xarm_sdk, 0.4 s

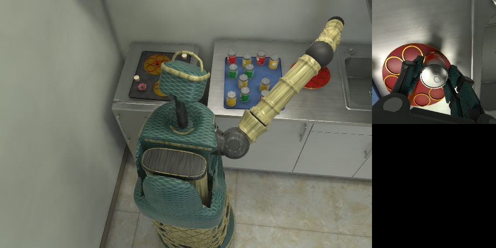R 848 -655 111, 0 0 -100, -35 -94 0, 51. Base. Camera -691 -262 1602, 52 18 -83, 21 -98 -8
arm.set_servo_cartesian([848.1, -654.8, 111.1, 179.9, -0.1, -20.3])
arm.set_gripper_position(389)
base.move(0.0, 0.0, 0.0)

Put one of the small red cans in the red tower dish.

arm.set_servo_cartesian([846.1, -652.2, 100.2, 180.0, -0.1, -20.3])
arm.set_gripper_position(316)
base.move(-0.1, 0.0, 0.0)
